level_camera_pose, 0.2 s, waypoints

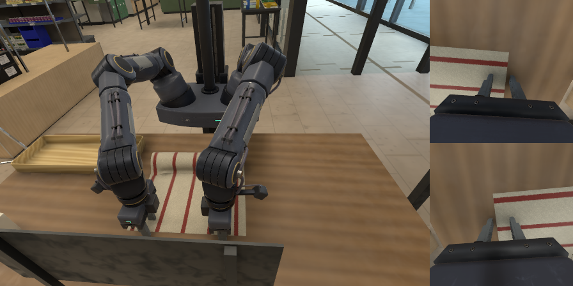R -212 526 320, 0 100 0, 9 0 100, 36. L -14 527 302, 0 100 1, -9 1 -100, 36. Base. Camera 1392, -4 63 78, 100 7 0
R447631330500600500509500600036 L497632325500600501491501400036 B500500500

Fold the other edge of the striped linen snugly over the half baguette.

R447632330500600500509500600036 L497632325500600500491500400036
